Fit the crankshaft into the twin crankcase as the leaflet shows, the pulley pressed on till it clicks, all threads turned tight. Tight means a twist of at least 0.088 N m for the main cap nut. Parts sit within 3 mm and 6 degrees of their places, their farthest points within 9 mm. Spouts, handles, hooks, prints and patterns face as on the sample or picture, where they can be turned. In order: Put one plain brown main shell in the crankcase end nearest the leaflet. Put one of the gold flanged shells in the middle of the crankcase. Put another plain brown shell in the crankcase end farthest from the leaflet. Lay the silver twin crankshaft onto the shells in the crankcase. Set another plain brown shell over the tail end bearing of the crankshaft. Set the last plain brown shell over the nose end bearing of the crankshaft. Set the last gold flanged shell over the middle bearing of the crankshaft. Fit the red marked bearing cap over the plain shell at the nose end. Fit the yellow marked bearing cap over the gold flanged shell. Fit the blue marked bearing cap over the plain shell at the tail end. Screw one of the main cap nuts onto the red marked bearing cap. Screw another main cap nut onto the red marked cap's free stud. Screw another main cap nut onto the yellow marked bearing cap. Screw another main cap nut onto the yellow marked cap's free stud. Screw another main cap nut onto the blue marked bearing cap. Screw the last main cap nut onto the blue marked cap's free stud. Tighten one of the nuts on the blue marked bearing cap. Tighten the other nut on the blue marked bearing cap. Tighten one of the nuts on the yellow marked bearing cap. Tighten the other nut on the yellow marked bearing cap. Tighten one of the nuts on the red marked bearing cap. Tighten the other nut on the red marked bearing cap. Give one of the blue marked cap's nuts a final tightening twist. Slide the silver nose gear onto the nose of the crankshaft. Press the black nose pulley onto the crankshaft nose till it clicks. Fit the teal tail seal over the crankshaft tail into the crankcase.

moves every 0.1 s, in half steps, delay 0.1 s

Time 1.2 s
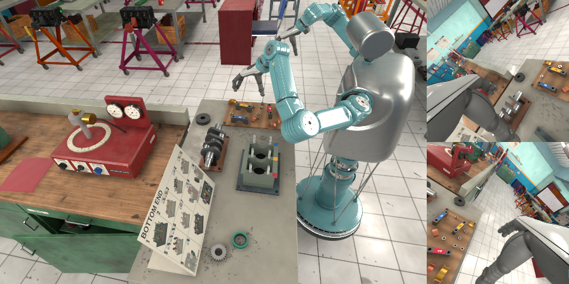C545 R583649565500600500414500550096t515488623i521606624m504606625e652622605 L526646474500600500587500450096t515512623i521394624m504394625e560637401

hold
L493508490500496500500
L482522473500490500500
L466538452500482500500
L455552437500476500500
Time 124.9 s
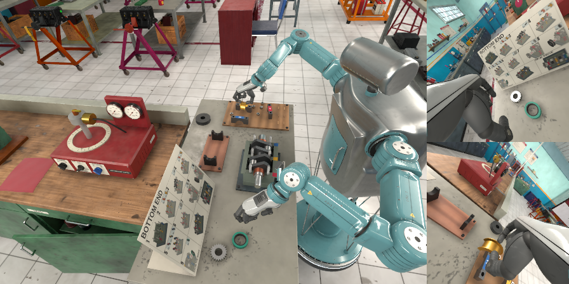C545 R525688507500600501404500527012t518528607i518564608m507545563e595634558 L518684347500600500597500526032t516485608i516421609m506456574e598651308

R518494390498426498500
R516496391498426498500
R516498391498426498500e466496470
R518498390498428500500e463490465
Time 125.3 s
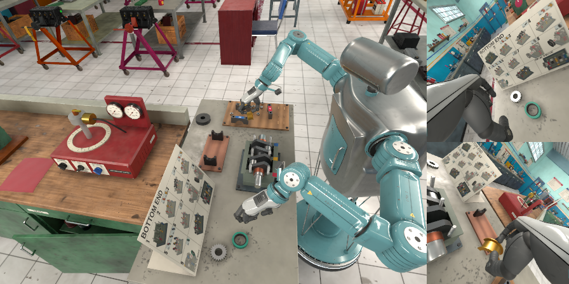C545 R529687484500600501404500473012t518528607i518564608m507545563e591633554 L518684347500600500597500526032t516485608i516421609m506456574e598651308

R518502390498428500500
R516504391498426500500
R516508391498426498500
R516510393498428498500
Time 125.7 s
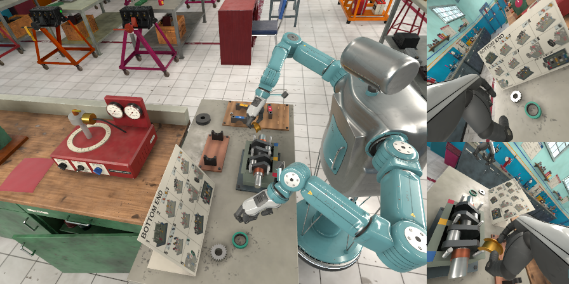C545 R533687461500600501431500428012t518528607i518564608m507545563e582632546 L518684347500600500597500526032t516485608i516421609m506456574e598650308

R515514401498434500500
R514516413498442500500
R511520435498456500500e466526450
R507520457500472500500e479516465
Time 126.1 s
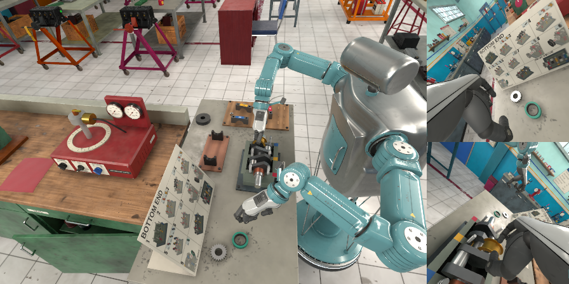C545 R536690441500600500470500404012t518528607i518564608m507545563e570638532 L518684347500600500597500526032t516485608i516421609m506456574e598650308

R503512482500486500500
R502502494
hold
hold
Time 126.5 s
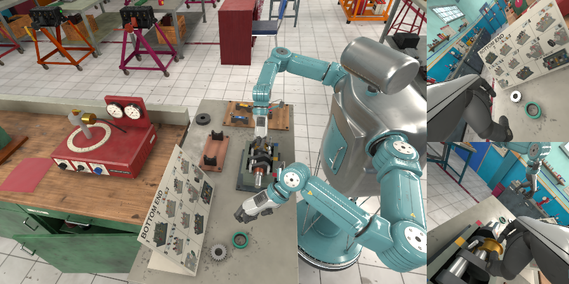C545 R537693437500600500480500402012t518528607i518564608m507545563e567641527 L518684347500600500597500526032t516485608i516421609m506456574e598650308

hold
R500506500500494498500
R500514498500486496500
R500518496500488498500
R500516498500492498500
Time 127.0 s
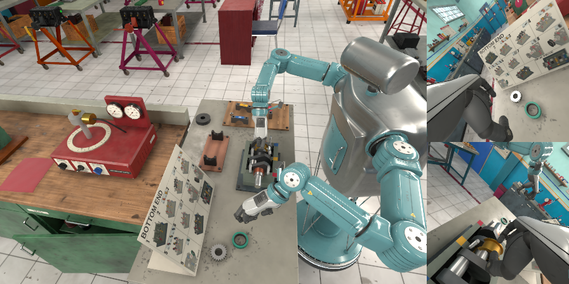C545 R537694437502600500484500401012t518528607i518564608m507545563e567643526 L518684347500600500597500526032t516485608i516421609m506456574e598650308

R500514500502498500500
R500514500500504500500
R500512500500510500500
R500508502500512500500
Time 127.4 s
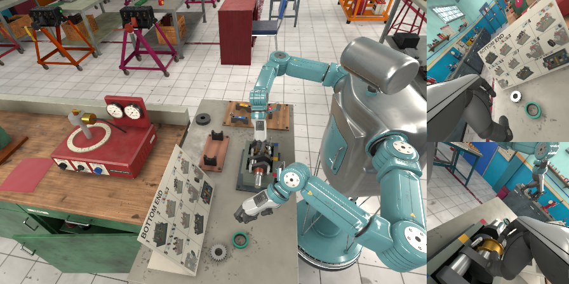C545 R537698437502600500486501401012t518528607i518564608m507545563e566645526 L518684347500600500597500526032t516485608i516421609m506456574e598650308

R500508500500508500500
R500512500500504500500
R500516500
R500516500
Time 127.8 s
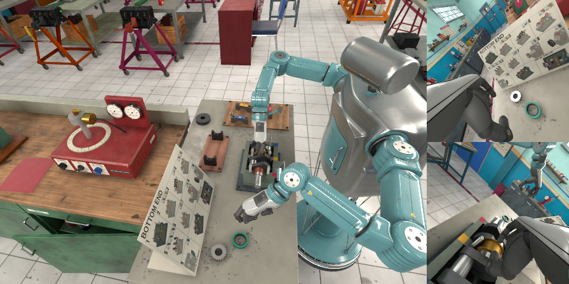C545 R537700437502600500480501402012t518528607i518564608m507545563e566645526 L518684347500600500597500526032t516485608i516421609m506456574e598650308

R500516500
R500514500500498500500
R500508500
hold
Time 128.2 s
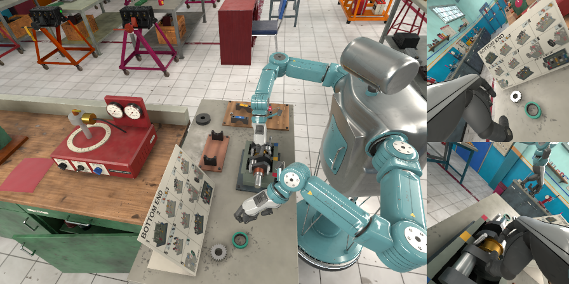C545 R537703437502600500481501402012t518528607i518564608m507545563e566647526 L518684347500600500597500526032t516485608i516421609m506456574e598650308

hold
R500502500t500504498i501495498
Rt499500500i500499500
Rt500499500i500501500
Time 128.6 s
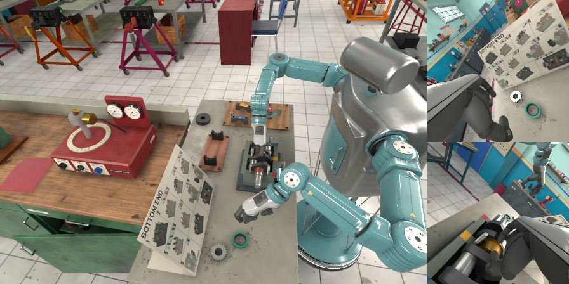C545 R537704437502600500481500402012t518527607i518564608m507545563e566647526 L518684347500600500597500526032t516485608i516421609m506456574e598650308

R502502500t500498500i500502500
Rt500497500i500503500
Rt500496500i500504501
Rt499497500i499507501m500499504
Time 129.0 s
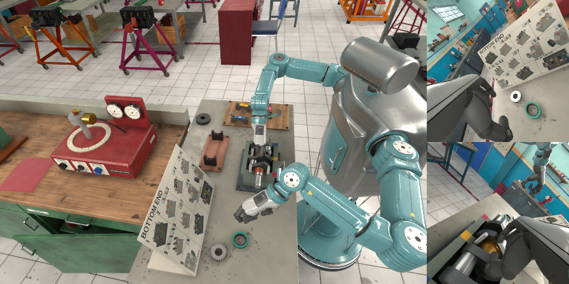C545 R537704437502600500481500402015t518525607i518565607m507545563e566647526 L518684347500600500597500526032t516485608i516421609m506456574e598650308

Rt499498499i498508500m500498507
Ri498507500m500498508
Ri498505500m500500506
R500496500i499503501m500501504e500490498
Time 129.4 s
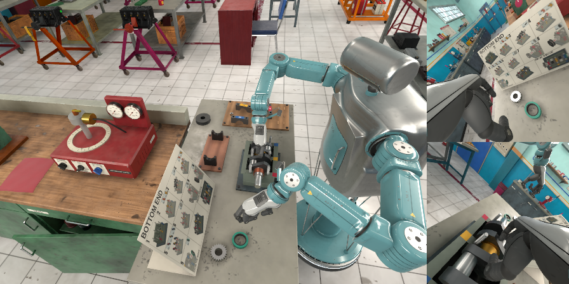C545 R537704437502600500481501402020t517522606i517573607m507543570e566647526 L518684347500600500597500526032t516485608i516421609m506456574e598650308

R500486500m500501503
R500478500i500499500
R498476500i500497500
R498482500i501496500
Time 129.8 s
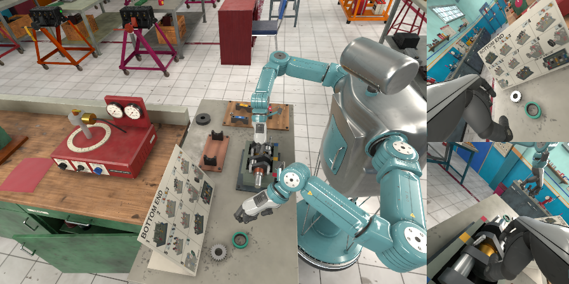C545 R537701437502600500481501402022t517522606i516574608m507544574e566645526 L518684347500600500597500526032t516485608i516421609m506456574e598651308

hold
Ri500499500
hold
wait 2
R500488500
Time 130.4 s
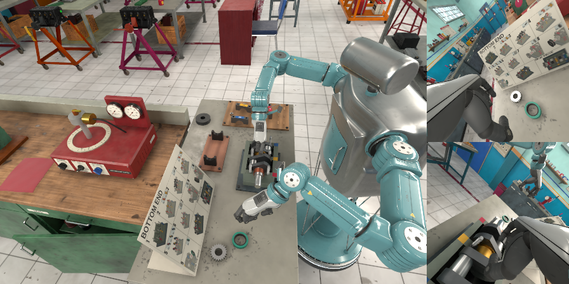C545 R537699437502600500481501402020t517523606i517571608m507544574e566644526 L518684347500600500597500526032t516485608i516421609m506456574e598651308

R500478500
R500476500
R500480500
R500486500
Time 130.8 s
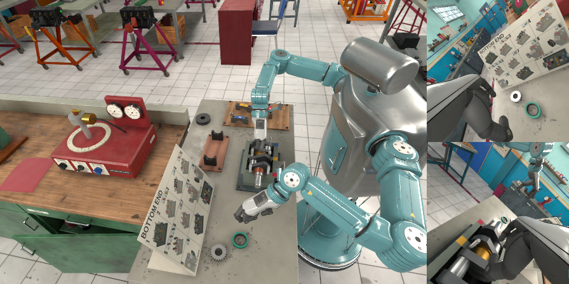C545 R537695437502600500481501402020t517522606i517571608m507544574e567643526 L518684347500600500597500526032t516485608i516421609m506456574e598651308

hold
R500498500
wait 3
Rt500500501i500501502m499500501
Rt501495509i500508511m499501512
Rt501483517i502521517m498514535
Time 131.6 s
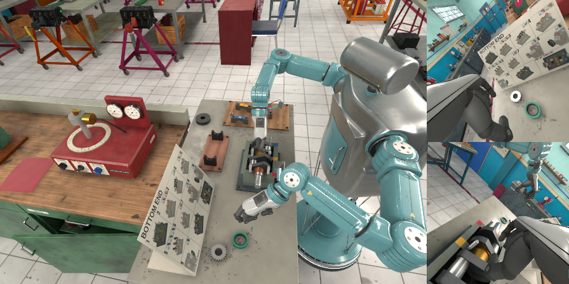C545 R537694437502600500481501402020t517522606i517571608m506544574e567642526 L518684347500600500597500526032t516485608i516421609m506456574e598651308

Rt501472516i503529513m499537547
Rt497471508i505525505m501558538
Rt499482501i506513500m502545518
Rt498492498i505505499m502528502
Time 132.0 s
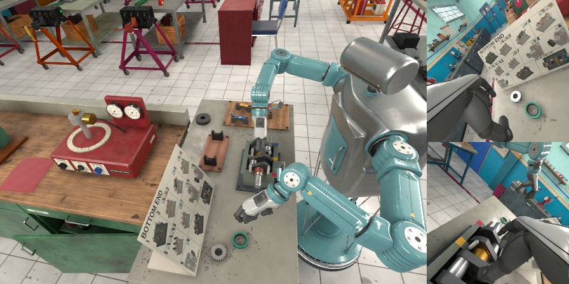C545 R537694437502600500481501402077t518497625i519601625m505576623e567642526 L518684347500600500597500526032t516485608i516421609m506456574e598651308

Rt499497499m501512499
Ri501500500
Rm500504500
hold
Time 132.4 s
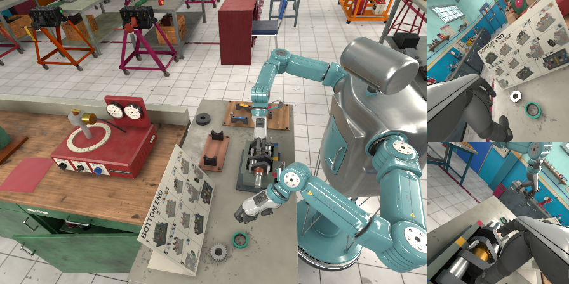C545 R537694437502600500481501402096t516488623i524603625m507605625e567642526 L518684347500600500597500526032t516485608i516421609m506456574e598651308

hold
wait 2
R505490520500490500500t500510502i500495501m500495500
R513480545500480500500t500516502i500489501m500489500
R522476577500466500500t500516501i500489500m500488500e526508554
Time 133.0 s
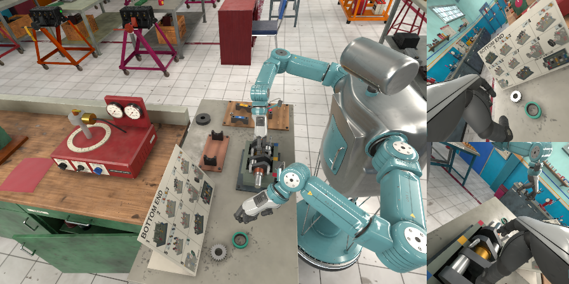C545 R537692439502600500486501401095t515492624i524600626m507604625e567642527 L518684347500600500597500526032t516485608i516421609m506456574e598651308

R527478600498454500500t500511500m500488500e535514566
R532488614498448500500t500509500i500494499m500488500
R535502618500444500500t500512500i500490500m500488500
R533514620500444500500t500512500i500488500m500488500
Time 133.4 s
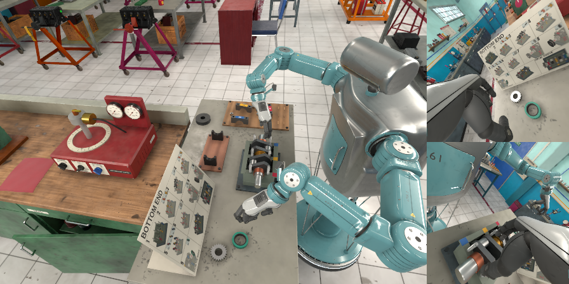C545 R543689461501600500519499402066t515508625i524589626m507588625e574646541 L518684347500600500597500526032t516485608i516421609m506456574e598651308

R533522620500444498500t500510500i500489500m500488500e537522545
R533530618500446498500t500509500i500489500m500488500e539518543
R532534616502446500500t500505500i500492500m500492500e537518537
R532540616502446500500t500503499i500497499m500498499e534518532
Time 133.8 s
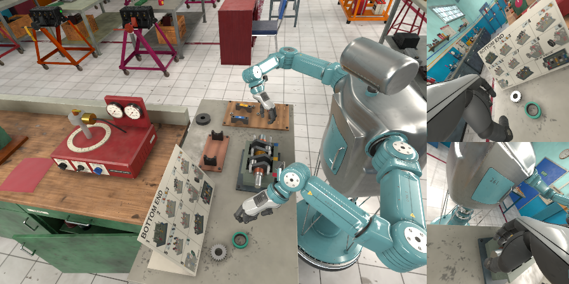C545 R550694486501600499556499417039t515521625i524575626m507573625e583651551 L518684347500600500597500526032t516485608i516421609m506456574e598651308

R530542616502446500500i500498500m500498500e536516529
R532548614502448500500m500499500e536516527
R532550612502448500500t500506499i500496500m500496500e536516525
R530552612502448500500t500500501i500498500m500498500e536514523
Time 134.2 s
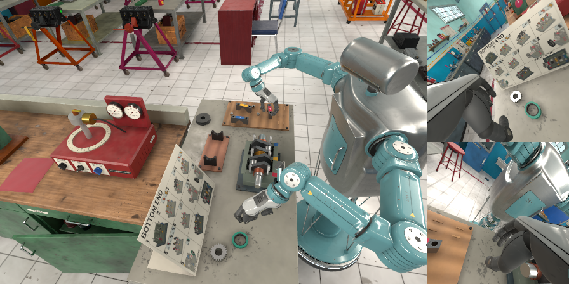C545 R557703510500600499583499444034t515523624i524572626m507571625e591655558 L518684347500600500597500526032t516485608i516421609m506456574e598651308

R530554612502448500500t500500501i500498500m500499500e536514521
R530554608502450500500t500505499i500496499m500497499e538512521
R527550600502454500500t500502500i500499500m500499500
R522538579502464500500t500508498i500496499m500496499
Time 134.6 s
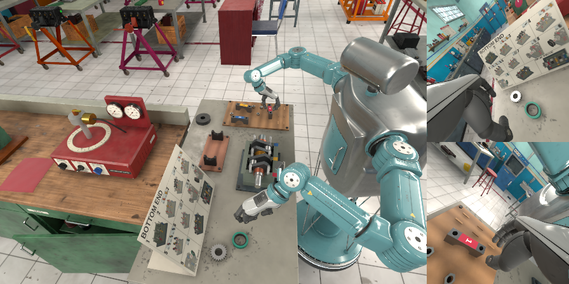C545 R563714533500600499597500478027t515526624i524568625m507568625e600658564 L518684347500600500597500526032t516485608i516421609m506456574e598651308

R516524555502474500500t500498501i500501501m500501501
R508512529
R503504510502496500500
hold
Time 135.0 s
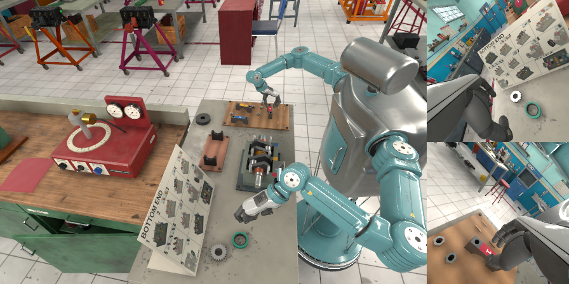C545 R566719543500600499600500493027t515526624i524569626m507568625e604659566 L518684347500600500597500526032t516485608i516421609m506456574e598651308

hold
hold
R500514500
R500528502
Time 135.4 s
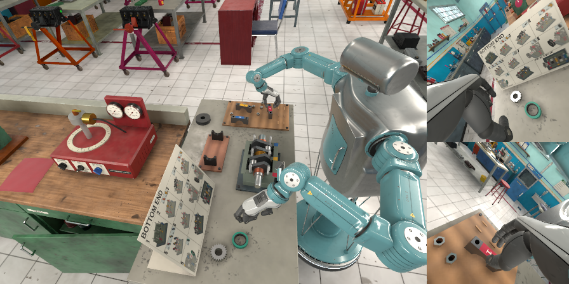C545 R566719543500600500600500493028t515525625i524569626m507568625e604659566 L518684347500600500597500526032t516485608i516421609m506456574e598651308

R500530502
R498524500t500504500i500495500m500497500
R500516500t500506500i500493500m500495500
R500508500t500506500i500493500m500495500
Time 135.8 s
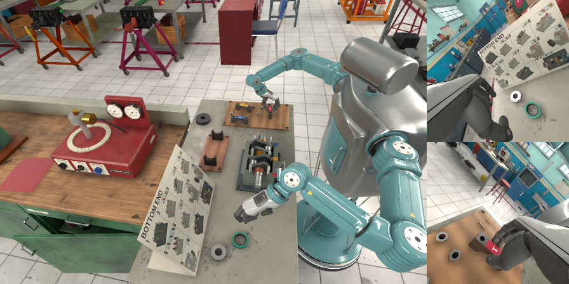C545 R566725543500600500600500493025t515527625i524567626m507567626e604661565 L518684347500600500597500526032t516485608i516421609m506456574e598651308

Rt500505500i500493500m500494500
Rt500500499m500494500
Ri500498499m500497500
Rt500508498i499495498m500498498
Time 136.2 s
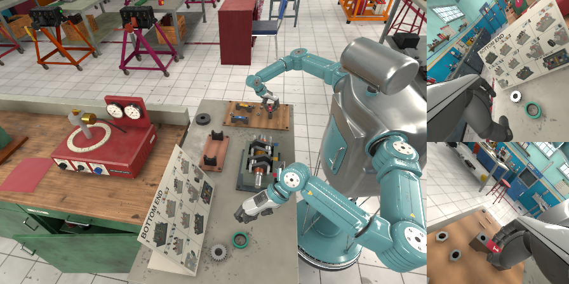C545 R566725543500600500600500493018t515529625i524561627m507561626e604661565 L518684347500600500597500526032t516485608i516421609m506456574e598651308

Rt501516496i499493497m499497497
Rt502521494i498491497m499494497
Rt502519494
Rt502518495
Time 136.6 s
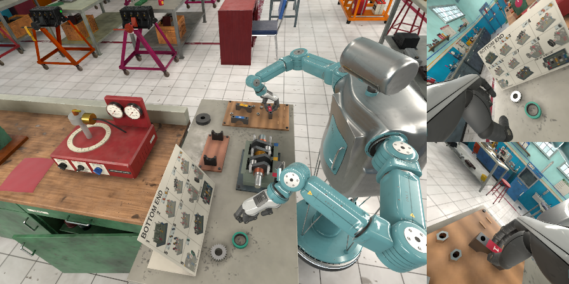C545 R566725543500600500600500493015t515531624i524561626m506562625e604661565 L518684347500600500597500526032t516485608i516421609m506456574e598651308

Rt502517495m500493497
hold
R500498500
R500488498
R500474494
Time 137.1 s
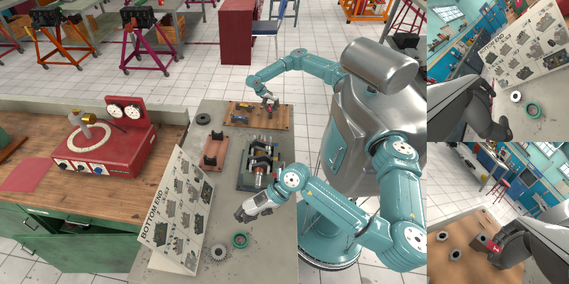C545 R566725543500600500600500493015t515531624i524561626m506561625e604661565 L518684347500600500597500526032t516485608i516421609m506456574e598651308

R494460476500508500500
R489448455500518500500
R479438427500528500500e473480488
R475432410500534500500
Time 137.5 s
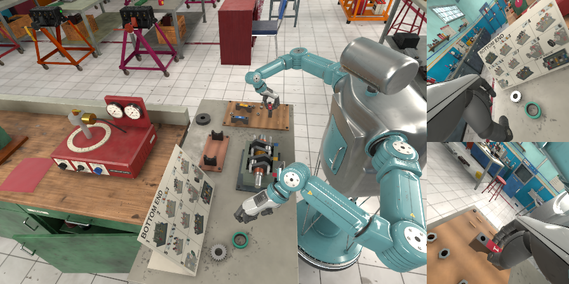C545 R564716536500600500599500484015t515531624i524561626m506561625e602660565 L518684347500600500597500526032t516485608i516421609m506456574e598651308

R473434400500538500500
R474436396500540500500
R472440394498542500500
R472442394498542500500e458478469
